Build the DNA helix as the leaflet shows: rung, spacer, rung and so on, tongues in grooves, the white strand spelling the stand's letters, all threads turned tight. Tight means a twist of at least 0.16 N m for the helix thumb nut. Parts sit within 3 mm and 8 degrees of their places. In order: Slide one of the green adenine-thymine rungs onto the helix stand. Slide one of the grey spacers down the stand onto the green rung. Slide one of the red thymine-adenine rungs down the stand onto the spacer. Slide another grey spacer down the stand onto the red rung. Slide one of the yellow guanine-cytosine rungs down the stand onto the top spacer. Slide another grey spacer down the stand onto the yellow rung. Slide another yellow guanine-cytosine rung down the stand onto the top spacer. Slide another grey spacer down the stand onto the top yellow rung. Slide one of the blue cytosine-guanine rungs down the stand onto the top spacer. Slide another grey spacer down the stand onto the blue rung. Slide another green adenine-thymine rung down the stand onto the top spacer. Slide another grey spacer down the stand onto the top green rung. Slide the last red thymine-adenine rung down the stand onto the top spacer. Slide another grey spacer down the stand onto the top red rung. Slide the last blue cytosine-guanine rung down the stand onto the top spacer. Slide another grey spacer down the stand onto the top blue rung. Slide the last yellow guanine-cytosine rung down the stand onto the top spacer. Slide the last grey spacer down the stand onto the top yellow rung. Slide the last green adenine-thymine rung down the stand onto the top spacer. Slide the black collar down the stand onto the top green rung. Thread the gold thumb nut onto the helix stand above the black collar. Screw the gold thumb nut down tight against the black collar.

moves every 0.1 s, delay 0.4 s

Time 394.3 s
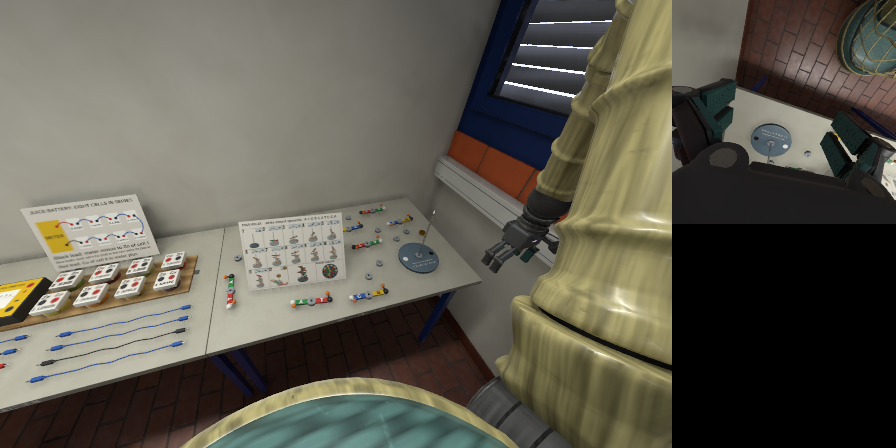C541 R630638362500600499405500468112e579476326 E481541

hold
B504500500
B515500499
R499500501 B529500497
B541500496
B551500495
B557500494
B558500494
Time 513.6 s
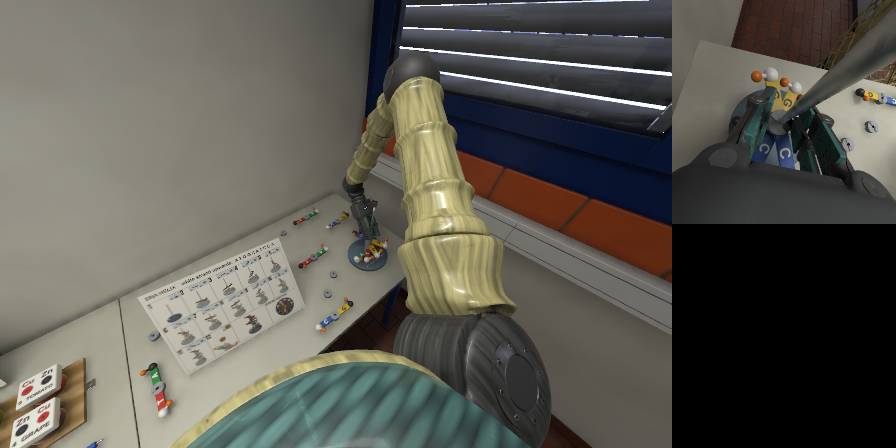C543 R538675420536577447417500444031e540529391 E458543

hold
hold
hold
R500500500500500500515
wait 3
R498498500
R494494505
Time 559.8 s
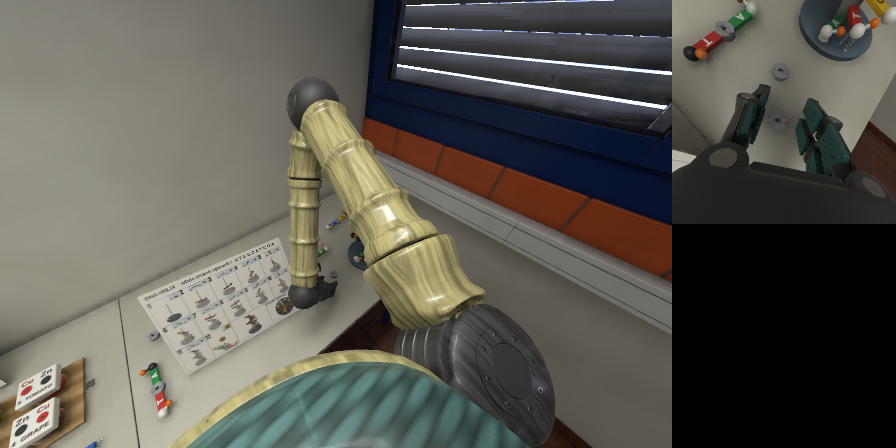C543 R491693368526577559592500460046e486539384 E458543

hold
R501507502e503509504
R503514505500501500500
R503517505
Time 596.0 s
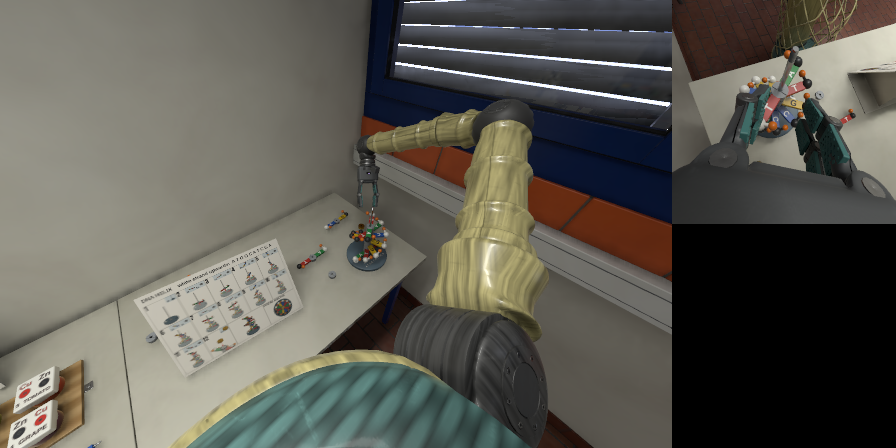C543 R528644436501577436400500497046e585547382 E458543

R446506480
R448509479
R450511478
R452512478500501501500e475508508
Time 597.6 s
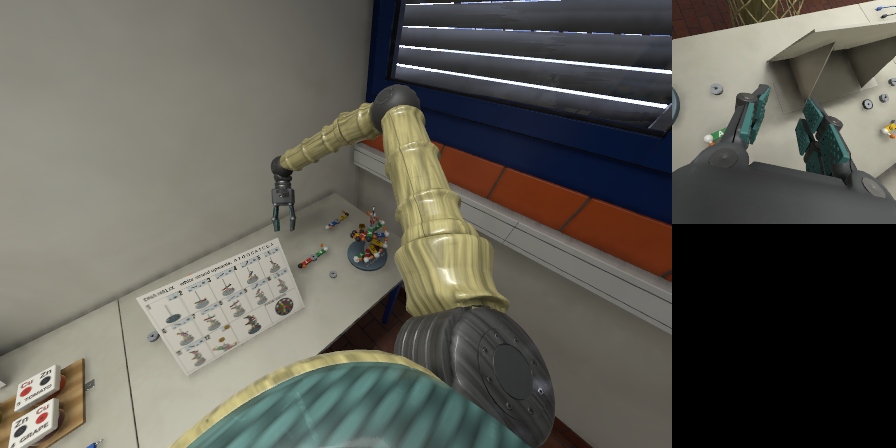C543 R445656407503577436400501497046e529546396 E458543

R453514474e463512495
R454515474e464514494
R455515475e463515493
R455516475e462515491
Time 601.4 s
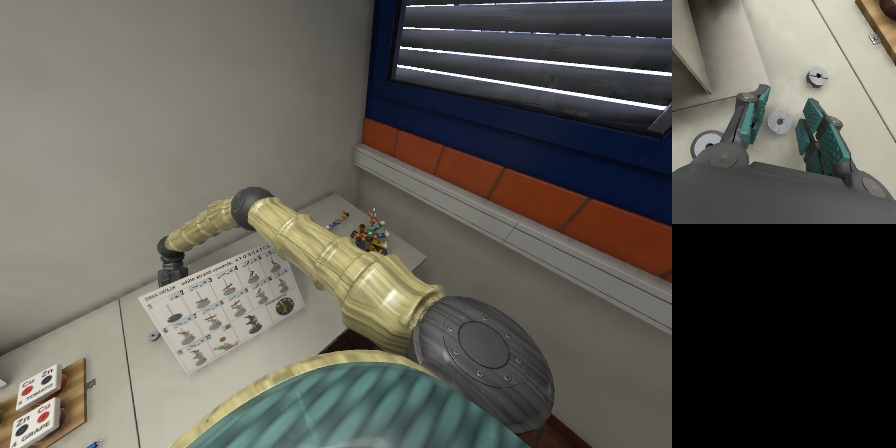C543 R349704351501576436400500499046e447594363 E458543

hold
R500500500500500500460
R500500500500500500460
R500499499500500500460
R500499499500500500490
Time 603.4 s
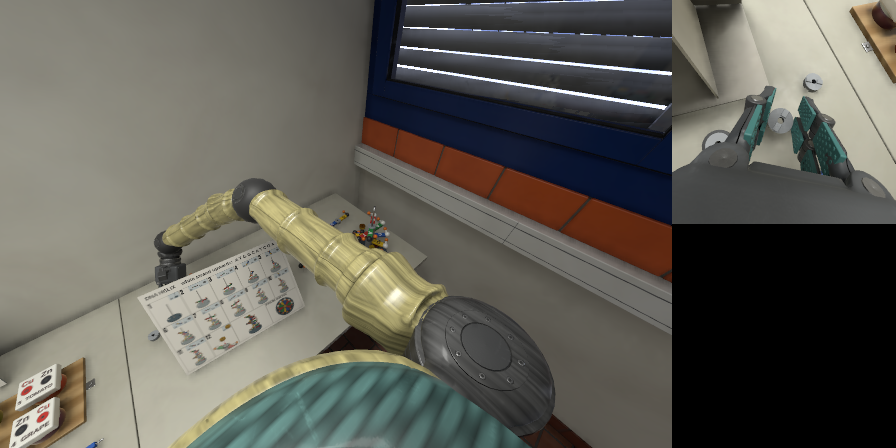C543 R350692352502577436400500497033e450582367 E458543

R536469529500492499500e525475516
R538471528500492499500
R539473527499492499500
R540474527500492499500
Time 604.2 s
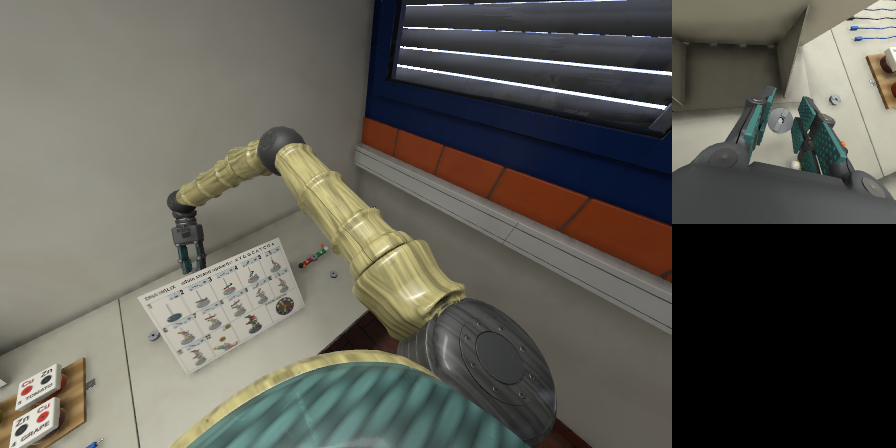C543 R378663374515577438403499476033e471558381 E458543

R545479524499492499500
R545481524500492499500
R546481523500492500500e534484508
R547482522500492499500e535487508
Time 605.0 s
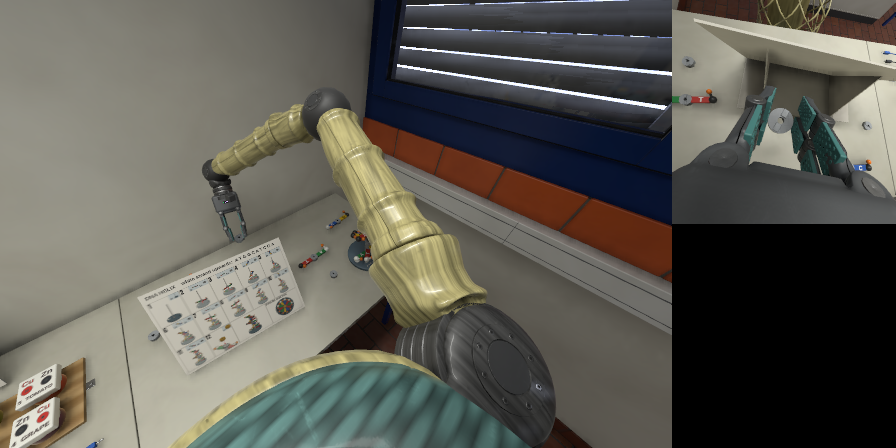C543 R417644395529577443411499454033e500542390 E458543

R550485519500493499500
R550486518500494499500e539489501
R550486516500496499500e542492501
R551487515e542493500
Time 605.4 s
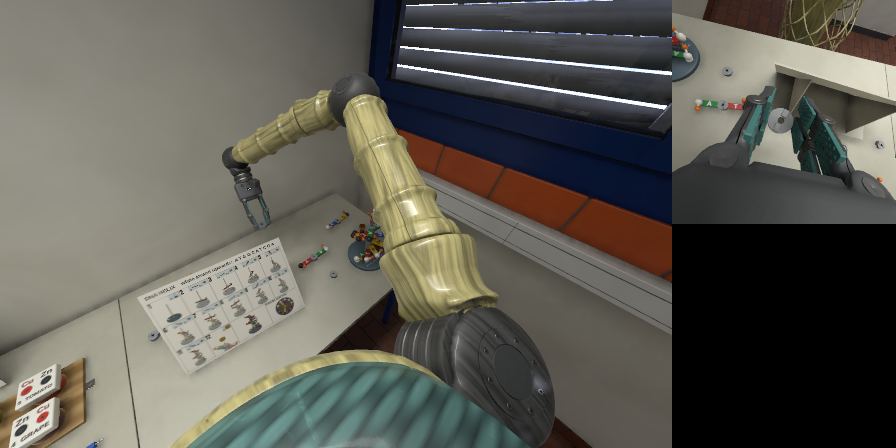C543 R435638403535577446416500446033e512537391 E458543

R552488515e544493498
R552488514e545495497
R552489513e545497496
R552490511e545498494
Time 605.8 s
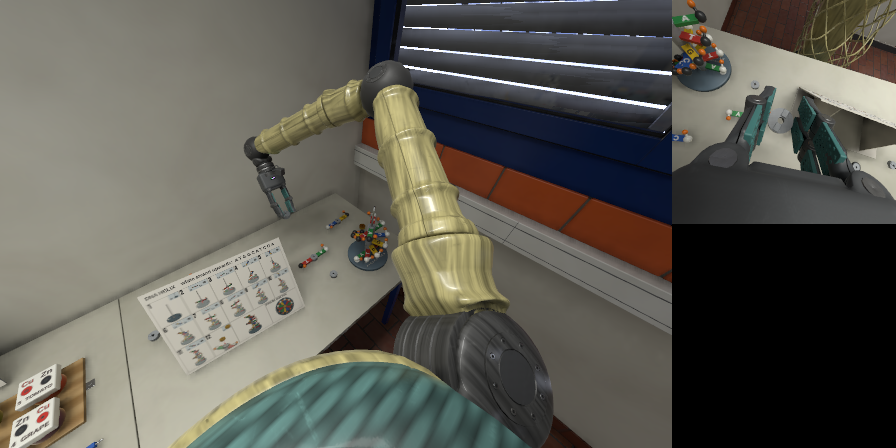C543 R459631411539577450421500439033e534531392 E458543

R553491510e545500493
R553492509e545502492
R554493508e546504490
R554495506e540497487
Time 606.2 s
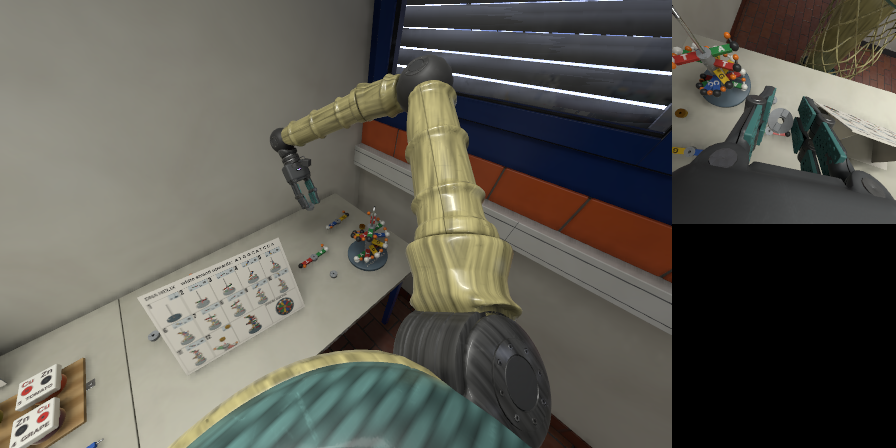C543 R478627416539577450421500439033e549530390 E458543

R554496505e529484484
R554498504e527483483
R553500502e533496485
R546504501e529500487
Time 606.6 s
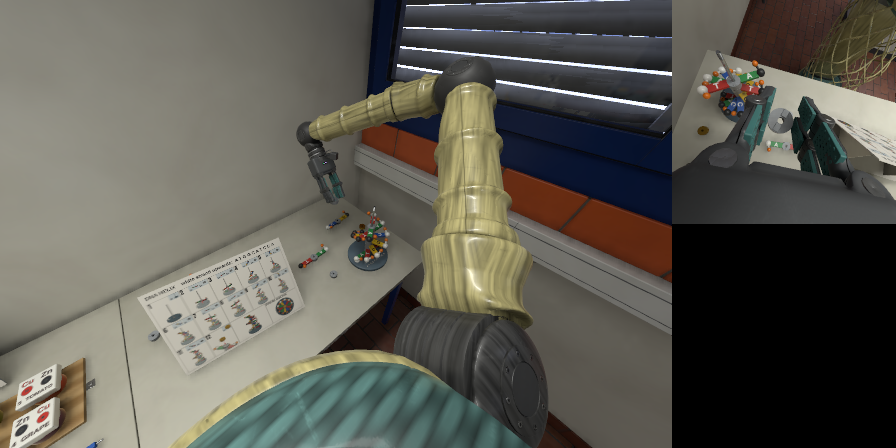C543 R504623420539577449421500439033e574530385 E458543

R537508501e515493490
R525509500e506493494
R514507499
R506505498
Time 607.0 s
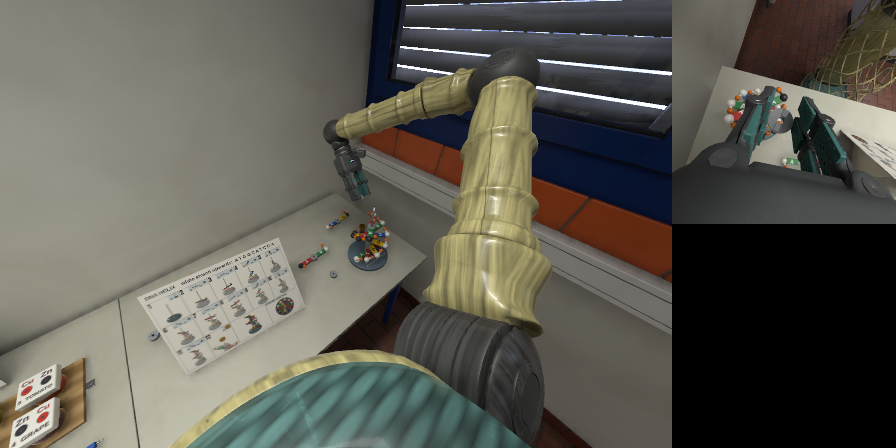C543 R527623421539577449421500439033e588527379 E458543

R502504498
hold
R500501499
hold
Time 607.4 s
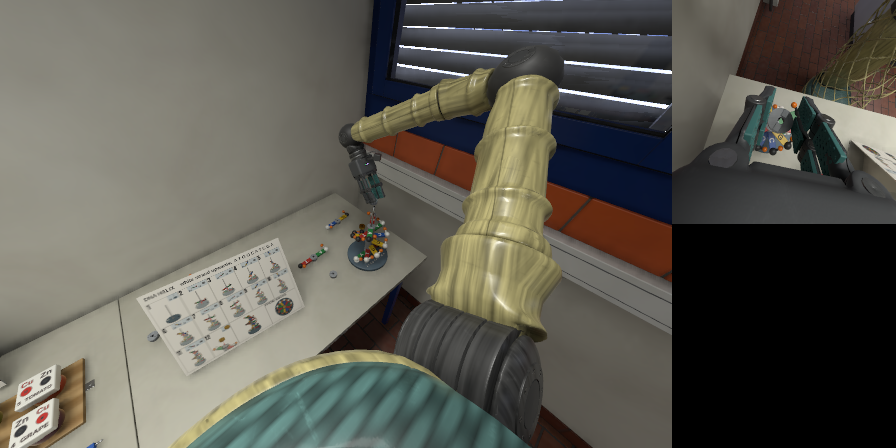C543 R536627421539576449421500439033e589526375 E458543

hold
hold
hold
hold
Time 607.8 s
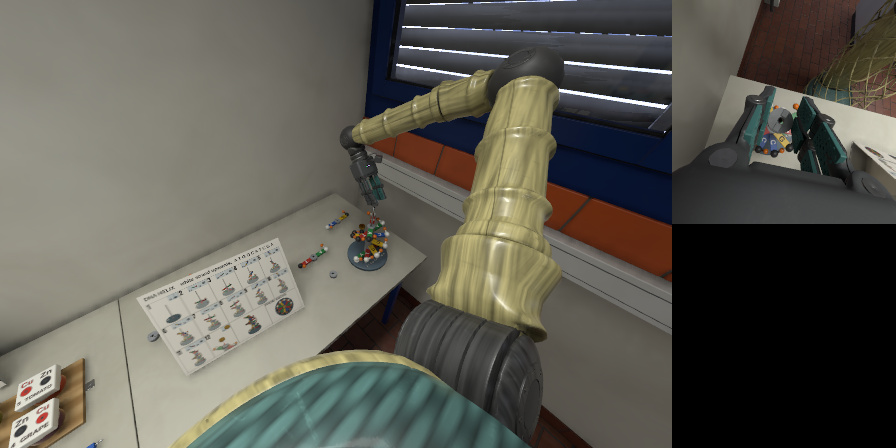C543 R537628421540576449421500438033e590526376 E458543

hold
hold
hold
R499499498
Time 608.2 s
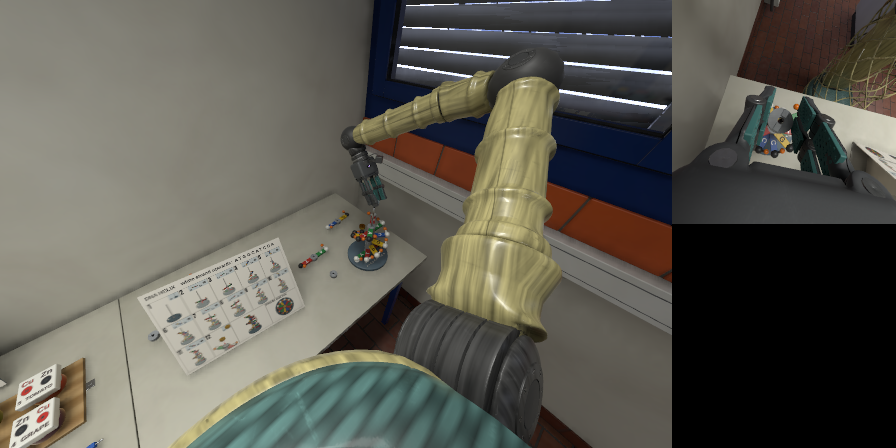C543 R538628421540576449421500438033e590526376 E458543

R499499498
hold
R499499499
hold
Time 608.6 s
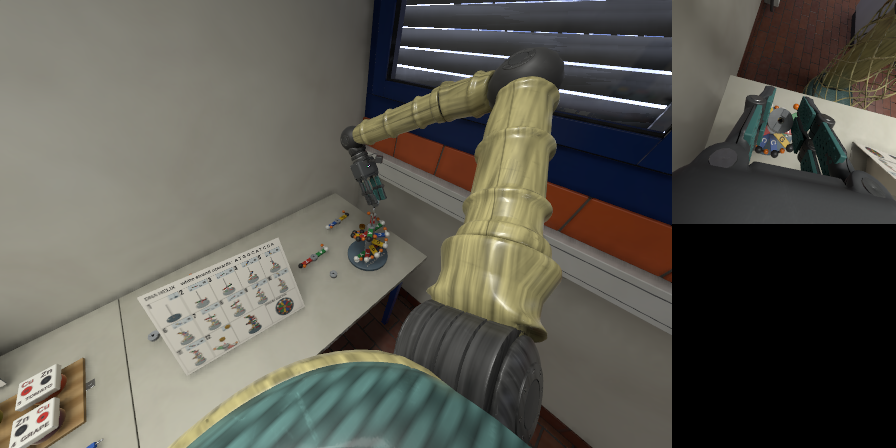C543 R537628421540577449421500438033e590526377 E458543

hold
hold
R500501498
R500503497
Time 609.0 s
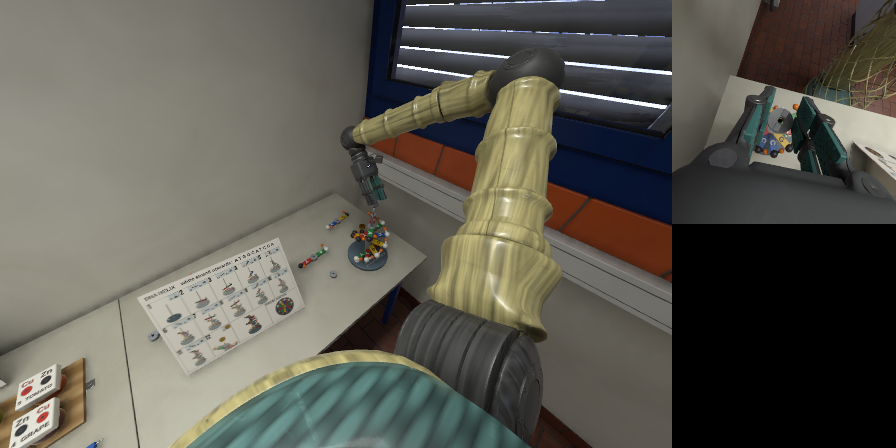C543 R537628421540577449421500438033e590526376 E458543

R500504497
R500504498
R499505499
R499505500
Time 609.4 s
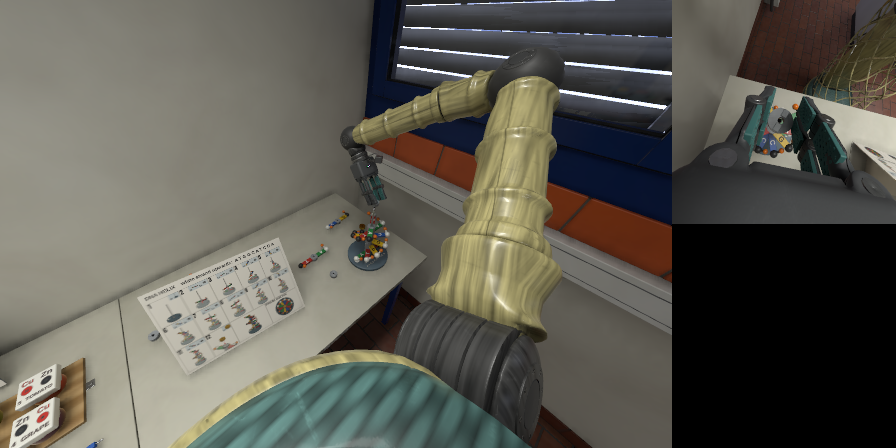C543 R537629420540577449421500438033e590526376 E458543

R499505500
hold
hold
hold
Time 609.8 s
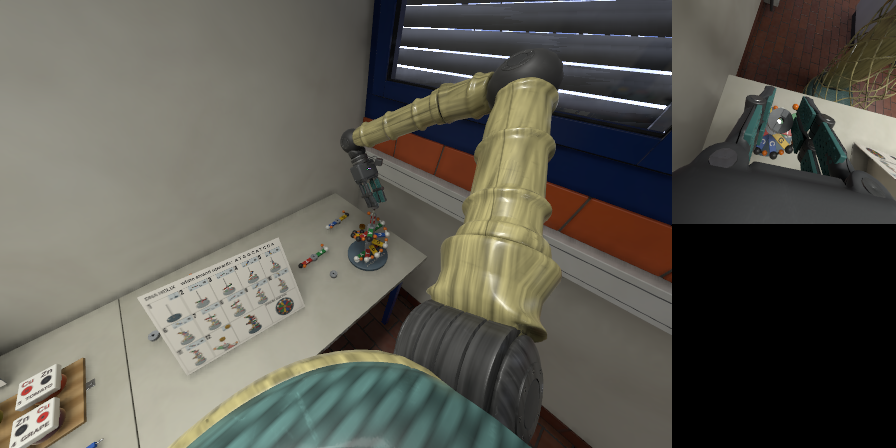C543 R537631420540576449421500438033e590527377 E458543

R500503499
R500507499
R500509500e501506502
R500510500
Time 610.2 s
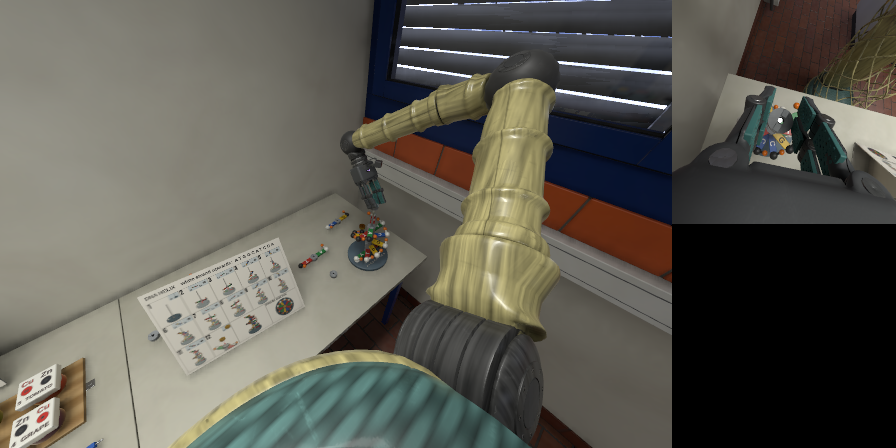C543 R537632420540576449421500438033e589527377 E458543

R500513499
R499517499
R499523499e495510507
R500528500e495513508
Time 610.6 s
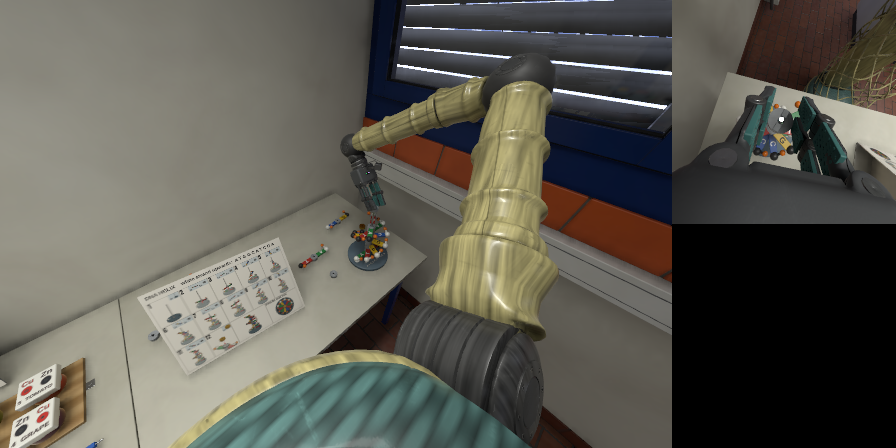C543 R538636420540576449421500439033e589529378 E458543

R500529500e495513507
R500526499e495511506
R499518499e496508505
R499512499
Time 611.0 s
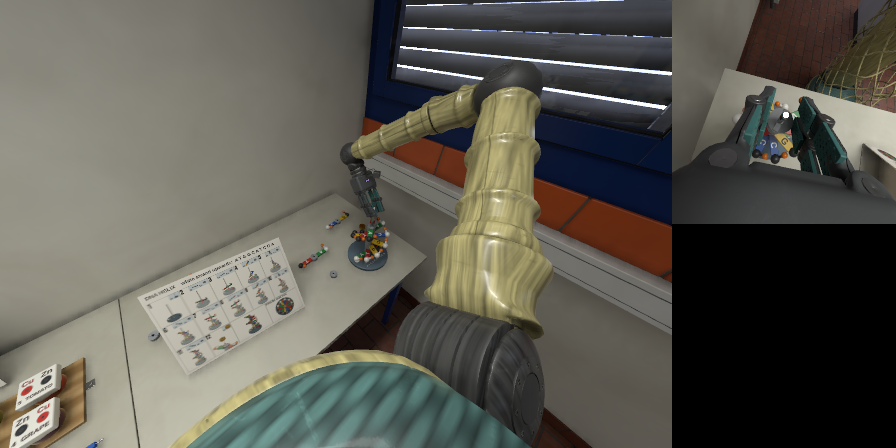C543 R538646420540576449421500438033e586533382 E458543

R500508499
R500505499
R500503500
hold
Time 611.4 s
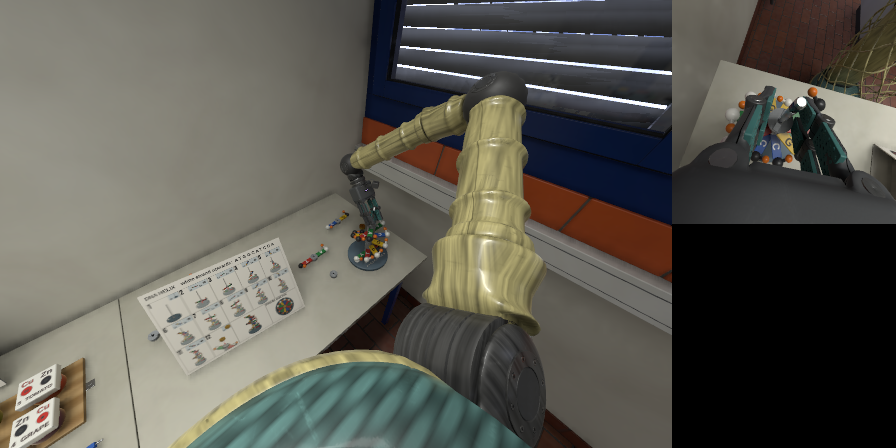C543 R538655420540576449421500438033e584537384 E458543

R500500499
hold
hold
R499500499500499500513
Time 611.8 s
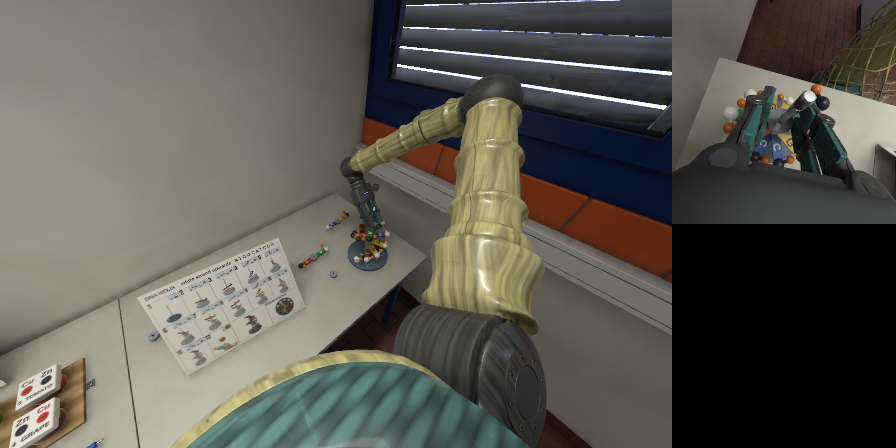C543 R538657420540576449421500438033e583538385 E458543

hold
R500500499500500500500
hold
R497497503
R492492509
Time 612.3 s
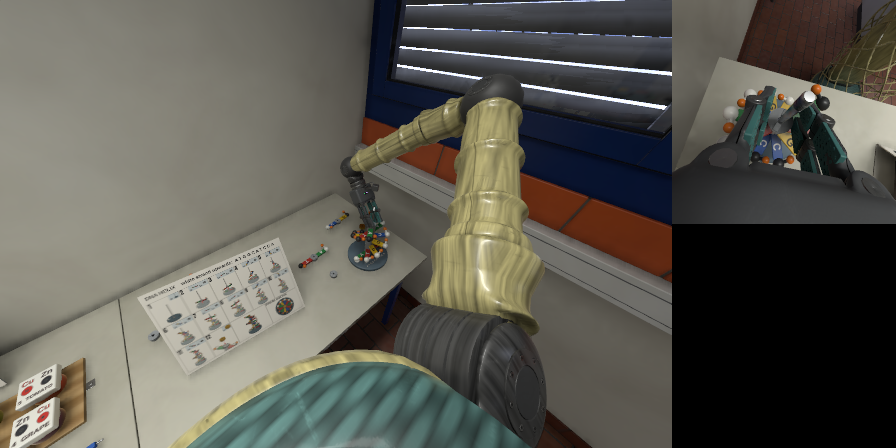C543 R538657420540577450422500438039e583537384 E458543

R485486516e486497504
R480480523e479496506
R476479527500496500500e470494508
R472480530500489500500e462493509
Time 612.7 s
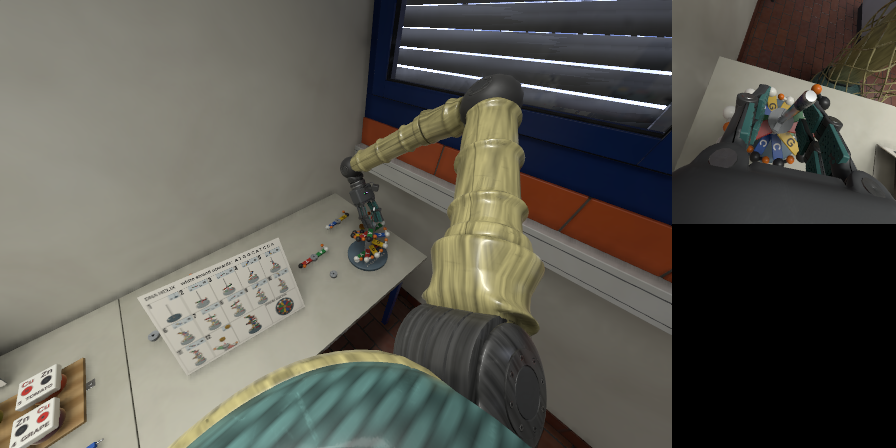C543 R537656421540577449421500438046e581537385 E458543

R470484531500484500500e457494509
R468489531501482499500e455497509
R467494531501481500500e454501509
R467498532501480500500e454504508
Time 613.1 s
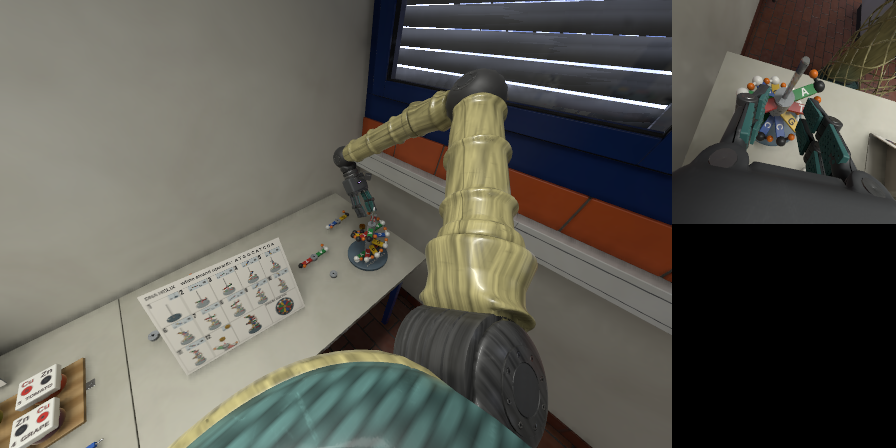C543 R530649430541577450423500436046e573535387 E458543

R467503532501480500500e455508507
R468509532501481500500e458513507
R471516532501481500500
R475522531501480500500
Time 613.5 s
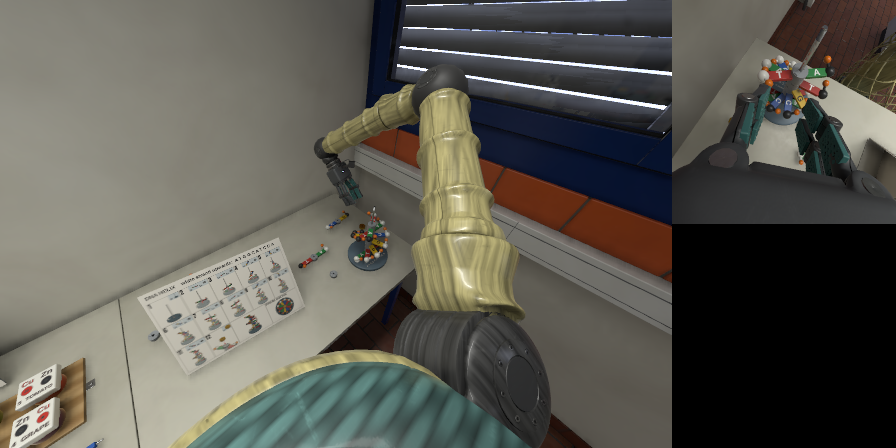C543 R515644446553577464444499417046e549535392 E458543

R480529528501480500500
R486535525501480500500
R493540522501480500500e485524504
R499543518501481501500e493523504
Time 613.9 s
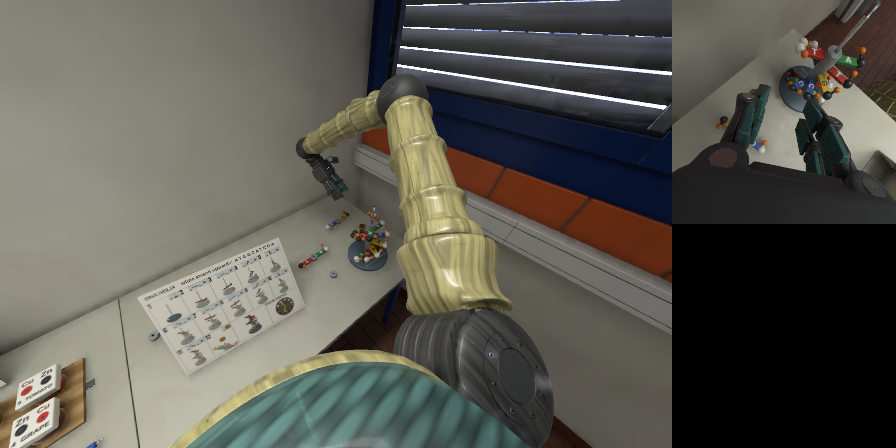C543 R503648459561576478466499406046e535540395 E458543

R504545515501481501500e497520503
R506544512501480501500e499517503
R507542509501481500500e501517503
R508538506501485500500
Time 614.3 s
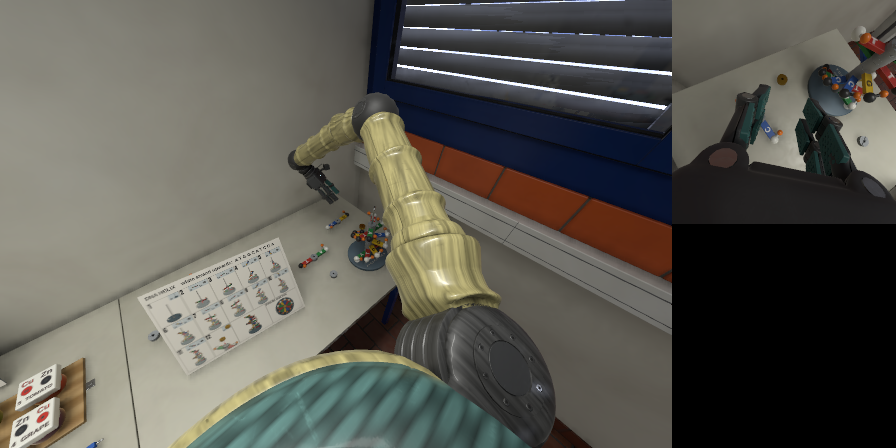C543 R497662471565576496495499400046e523550397 E458543

R508532505501489501500
R507523504501491501500
R505515501501494501500
R502507500
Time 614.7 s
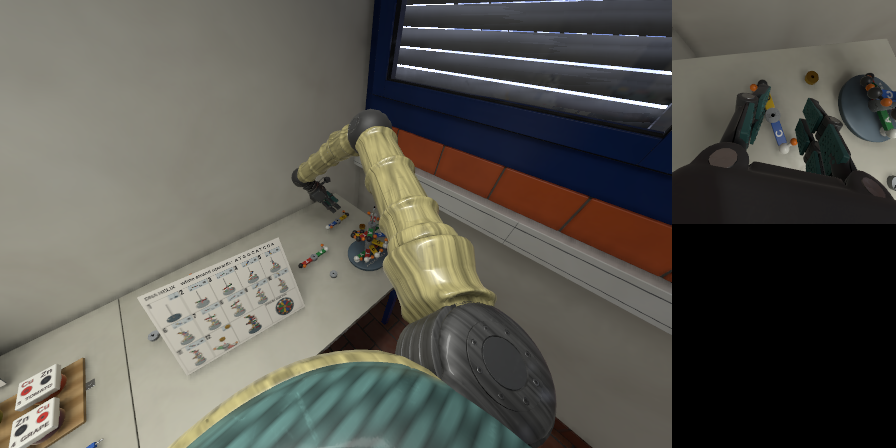C543 R498681476563576514522499403046e521559398 E458543

R501502500
hold
R500500499
hold
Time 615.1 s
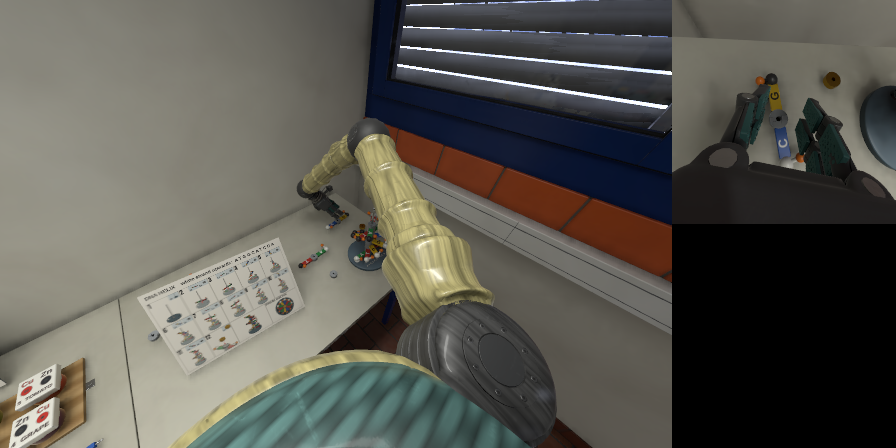C543 R501693478560577523535500406046e521564398 E458543

hold
hold
hold
R500499500
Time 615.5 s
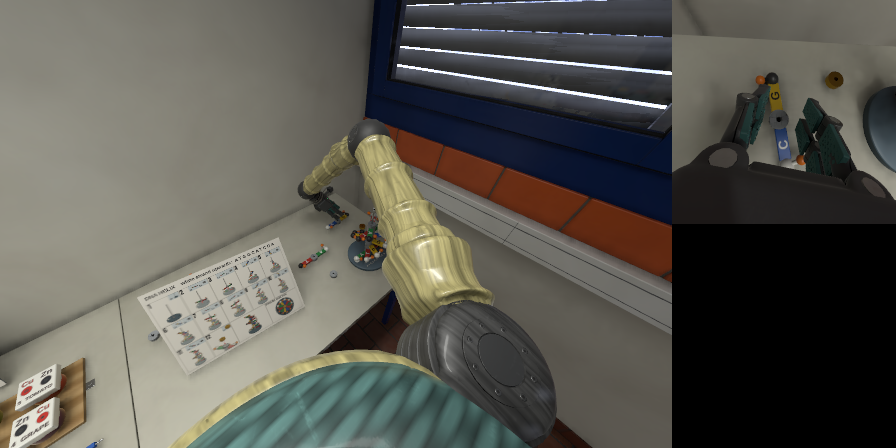C543 R502693478560577523535500406046e521564399 E458543

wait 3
R504507500500499500500
R507515501e503513502
R506519501
R503517501
R501513500
R500510499
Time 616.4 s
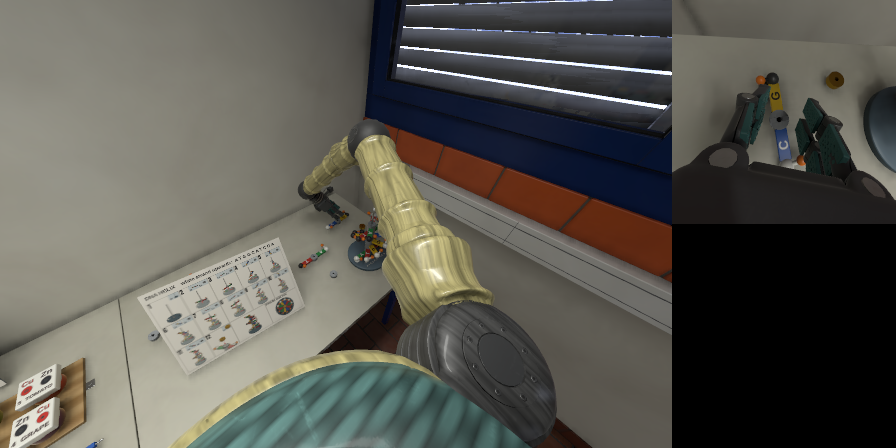C543 R503695479560577523536500407046e522567399 E458543

R500505499
R500503500
hold
hold
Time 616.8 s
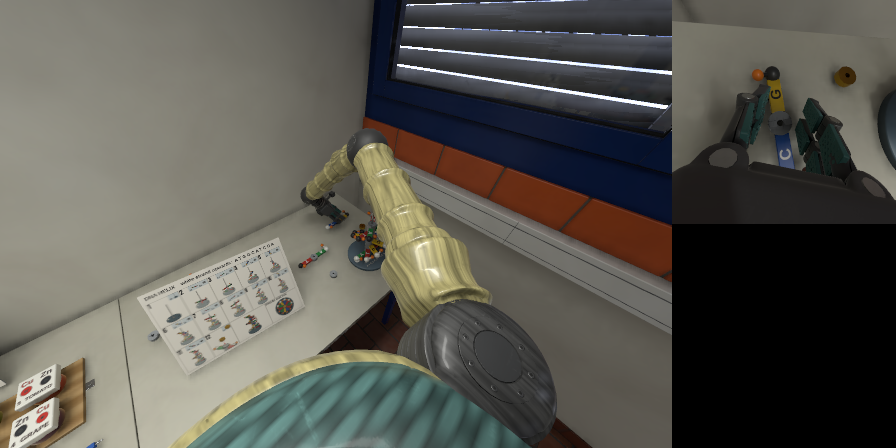C543 R504703479560577523536500407046e520572399 E458543

hold
R500499499500500500460
R500499499500500500460
R500499499500500500460
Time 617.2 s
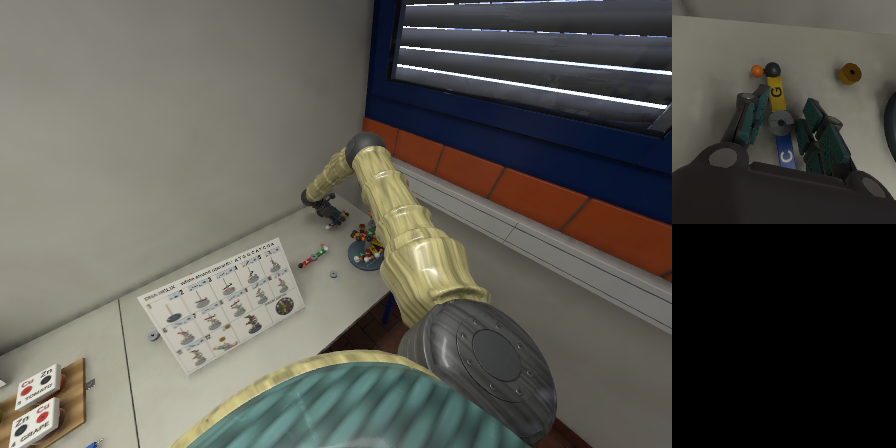C543 R504704479560577523536500407046e520572399 E458543

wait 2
R499499499500500500460
R499499499500500500490
R500499500500500500490
R500499500500500500490
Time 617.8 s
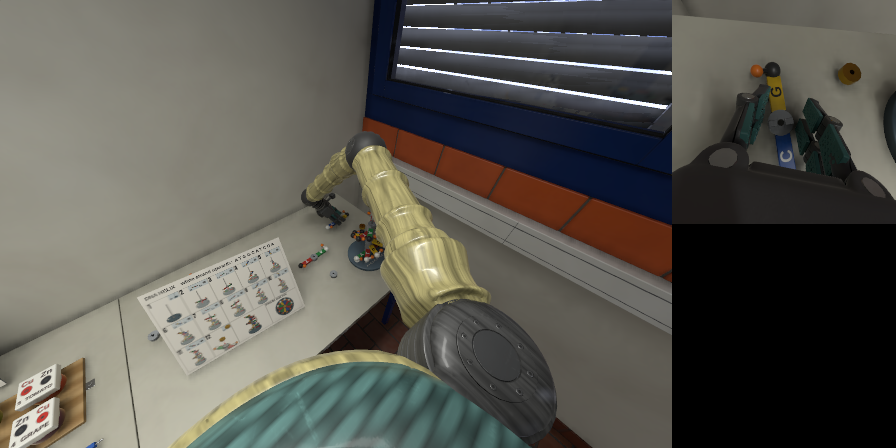C543 R504704479560577523536500407043e520572399 E458543

hold
hold
hold
hold
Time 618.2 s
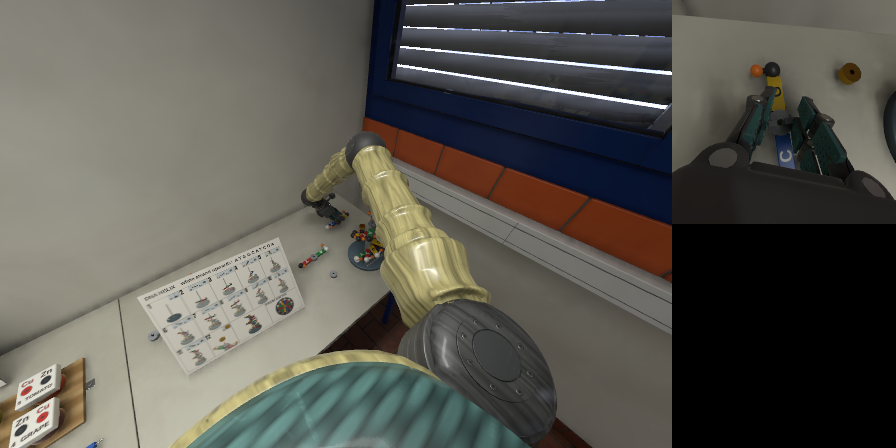C543 R504704479559577523536500407032e520572399 E458543

R500494499
R500486499
R499476499500501500500e508484500
R499467498500504499500e509480499
R499462494500510499500e506480499
R497460491500516500500
R496460488500519500500
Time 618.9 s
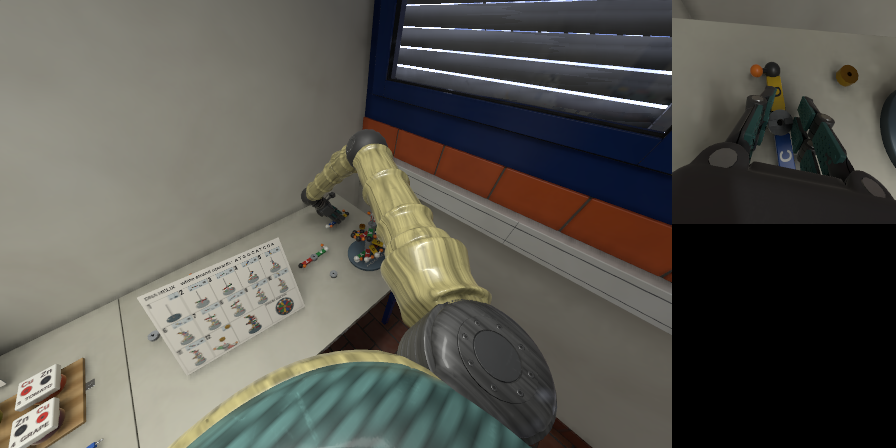C543 R504700479559577523536500407032e522568399 E458543

R496460486500519499500
R496461483499519499500e503484498
R495462481499519500500e506484498
R496462480499520500500e508483497
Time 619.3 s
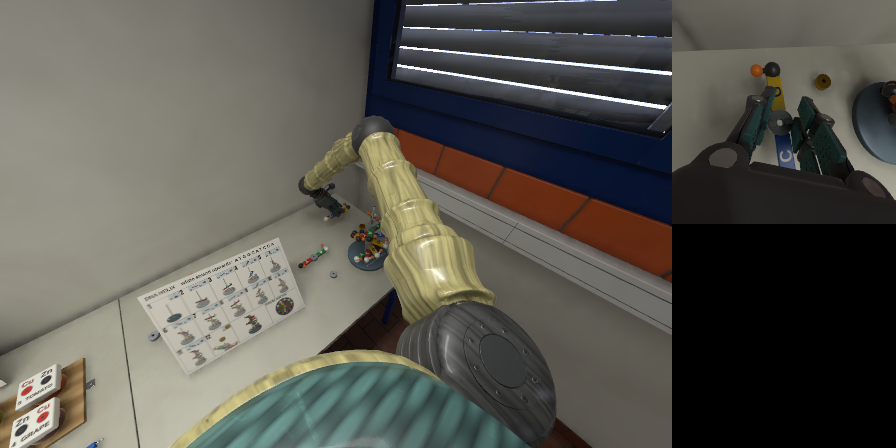C543 R503686477562577515524500403032e524561398 E458543

R496462479499520500500e509483497
R497463478499519499500e512484497
R498463478499519499500e512482496
R500464477500519500500e514481496
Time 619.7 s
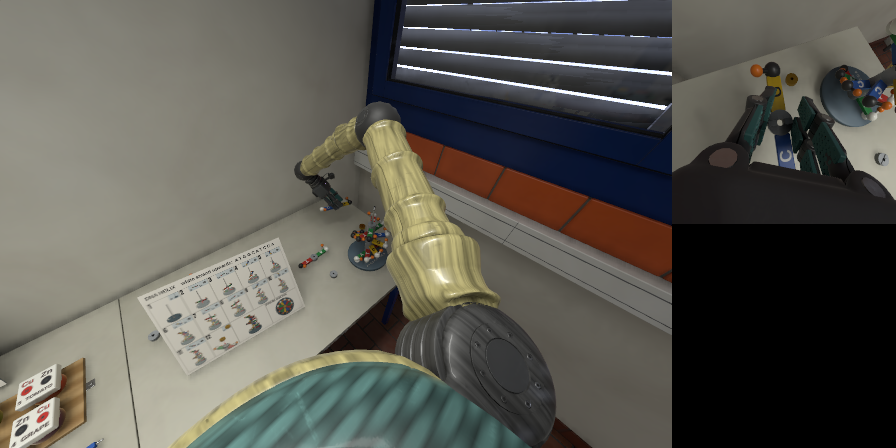C543 R501668469564577496492501400032e527550397 E458543

R500465476500520500500e517481495
R502465475499520500500e519482495
R503465475499519500500e522481494
R504466475499519499500e525483493
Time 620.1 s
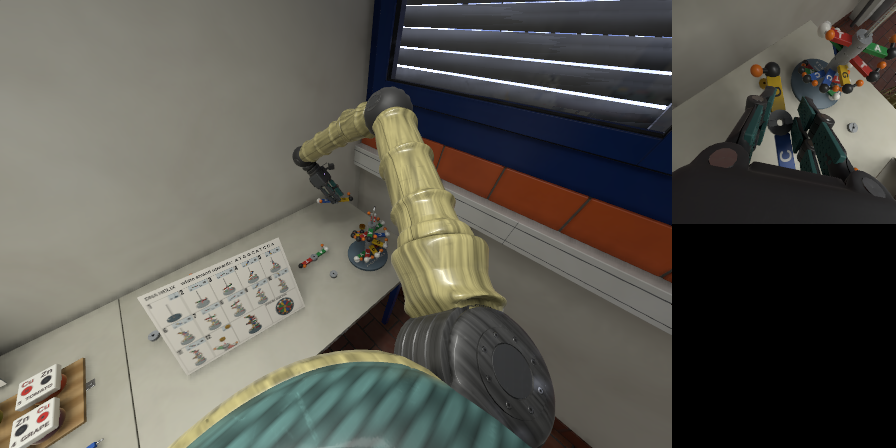C543 R500652460560577478465500406032e533542395 E458543

R506467474499519499500
R509469473499519500500
R513470473499520500500
R516472473499520500500
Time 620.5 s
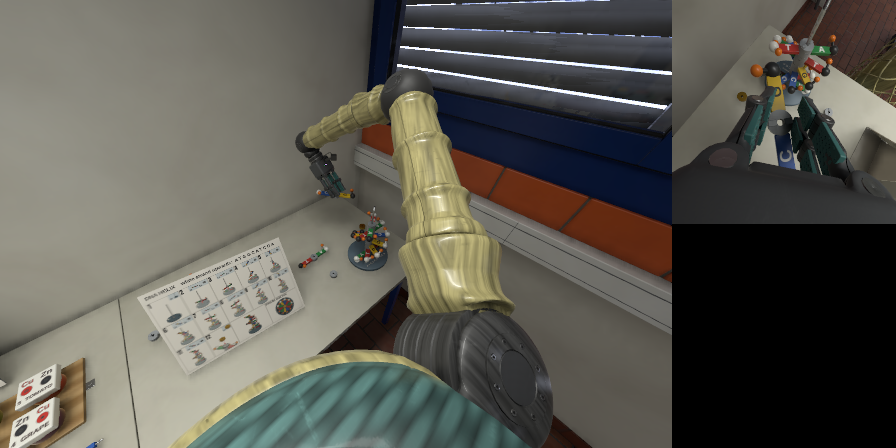C543 R501639451552577464443501418032e541535393 E458543

R520475473499519500500e546491487
R524479474499519500500e551495485
R529483475499519500500e553498483
R532489478499519500500e554503482
